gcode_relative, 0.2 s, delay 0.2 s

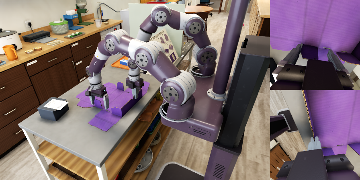R 386 -20 55, 0 0 -100, 100 0 0, 2. L 543 132 37, -1 0 -100, -100 -3 1, 94. Base. Camera -114 739 673, 47 -71 -53, -85 -53 -5

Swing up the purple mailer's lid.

T1 G91 G1 X0.0 Y0.0 Z0.0 A0.0 B0.0 C0.0 S0.0
T2 G91 G1 X-4.1 Y-0.2 Z5.6 A0.0 B0.0 C0.0 S94.0
